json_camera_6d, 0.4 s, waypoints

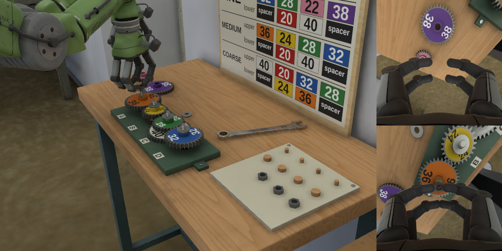R -134 -94 1034, 7 88 47, -52 43 -74, 13, tips 18 -15 130, 18 14 130, -18 6 130, -18 -6 130. L -164 -215 1195, 7 88 47, -57 42 -71, 25, tips 18 21 130, 18 -20 130, -18 -20 130, -18 20 130. Base. Camera 466, -7 -88 -47
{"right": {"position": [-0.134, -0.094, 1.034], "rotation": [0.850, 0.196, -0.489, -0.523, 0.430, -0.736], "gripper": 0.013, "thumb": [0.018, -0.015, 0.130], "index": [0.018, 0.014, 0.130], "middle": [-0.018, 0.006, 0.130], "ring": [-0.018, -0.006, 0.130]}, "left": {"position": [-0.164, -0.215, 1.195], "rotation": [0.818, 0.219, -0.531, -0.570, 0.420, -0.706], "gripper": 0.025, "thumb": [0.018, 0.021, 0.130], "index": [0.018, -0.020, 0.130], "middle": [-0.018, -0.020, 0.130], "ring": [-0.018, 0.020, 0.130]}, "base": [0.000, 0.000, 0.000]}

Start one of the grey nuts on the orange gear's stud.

{"right": {"position": [-0.132, -0.092, 1.035], "rotation": [0.850, 0.197, -0.489, -0.523, 0.430, -0.736], "gripper": 0.000, "thumb": [0.018, -0.011, 0.129], "index": [0.018, 0.008, 0.128], "middle": [-0.018, 0.002, 0.127], "ring": [-0.018, -0.002, 0.127]}, "left": {"position": [-0.164, -0.215, 1.195], "rotation": [0.818, 0.220, -0.531, -0.570, 0.421, -0.705], "gripper": 0.024, "thumb": [0.018, 0.020, 0.130], "index": [0.018, -0.020, 0.130], "middle": [-0.018, -0.020, 0.130], "ring": [-0.018, 0.020, 0.130]}, "base": [0.000, 0.000, 0.000]}
